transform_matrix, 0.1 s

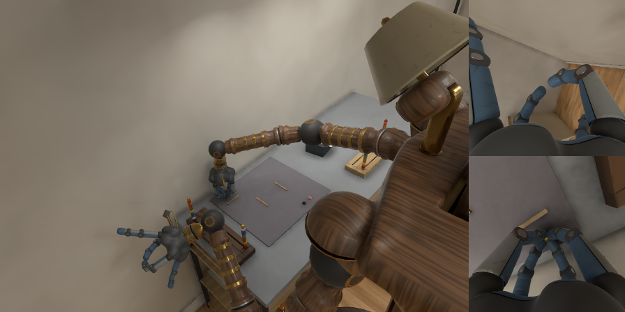R 829 -11 866, 0 0 -100, 98 19 0, 7, tips 0 -13 178, 13 1 178, -1 14 178, -13 -1 179. L 646 510 1065, 43 83 -36, 79 -54 -28, 12, tips 0 16 163, 144 0 159, 0 -16 163, -143 0 160. Base. Camera -98 653 2023, 60 -49 -63, -69 -72 -10
right matrix: -0.186 0.983 -0.001 0.829 0.983 0.186 0.001 -0.011 0.001 -0.001 -1.000 0.866; gripper: 0.007; thumb: 0.000 -0.013 0.178; index: 0.013 0.001 0.178; middle: -0.001 0.014 0.178; ring: -0.013 -0.001 0.179
left matrix: 0.428 0.795 0.430 0.646 0.168 -0.538 0.826 0.510 0.888 -0.281 -0.364 1.065; gripper: 0.012; thumb: 0.000 0.016 0.163; index: 0.144 0.000 0.159; middle: 0.000 -0.016 0.163; ring: -0.143 0.000 0.160
base: 0.000 0.000 0.000

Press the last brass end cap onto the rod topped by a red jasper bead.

right matrix: -0.186 0.983 -0.001 0.829 0.983 0.186 0.001 -0.012 0.002 -0.001 -1.000 0.882; gripper: 0.000; thumb: 0.000 0.006 0.166; index: -0.014 0.000 0.159; middle: 0.000 -0.013 0.159; ring: 0.015 0.000 0.159
left matrix: 0.428 0.795 0.430 0.646 0.166 -0.537 0.827 0.510 0.889 -0.282 -0.362 1.065; index: 0.146 0.000 0.157; middle: 0.000 -0.015 0.162; ring: -0.147 0.000 0.156
